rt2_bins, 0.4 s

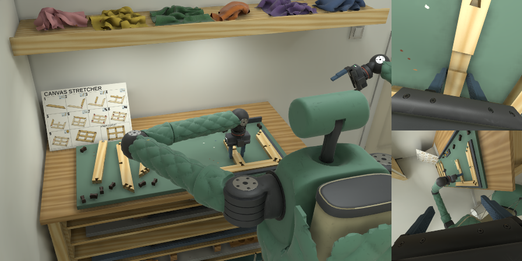R 631 -420 360, 3 86 -50, -10 -50 -86, 110. L 668 36 43, 0 0 -100, -1 -100 0, 48. Base. Camera -743 615 1168, 81 -22 -55, -25 -97 0

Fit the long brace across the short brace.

0 128 128 128 128 128 128 0 128 134 156 128 128 128 130 128 128 128
